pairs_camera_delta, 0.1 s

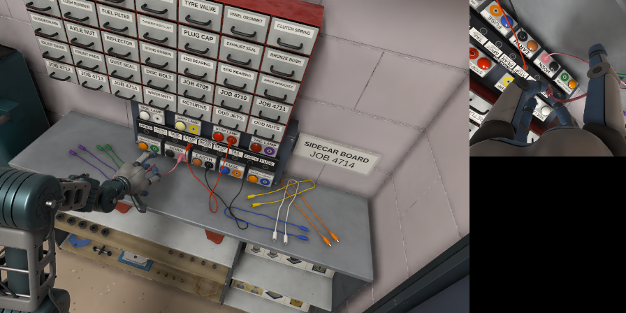R -295 42 1031, 25 -27 93, -93 -33 15, 7, tips 0 -13 156, 102 0 154, 0 13 156, -47 0 165. Base. Camera 1644, 14 -70 -70

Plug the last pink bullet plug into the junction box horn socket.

position x=-4 y=-12 z=+9 rotation rx=-0.6 ry=-1.6 rz=-0.6 grip=-7 thumb thumb_x=+0 thumb_y=+28 thumb_z=-18 index index_x=+0 index_y=+0 index_z=-1 middle middle_x=+0 middle_y=-42 middle_z=-37 ring ring_x=+0 ring_y=+0 ring_z=+0 | base forward=+0 left=+0 turn_left=+0.0
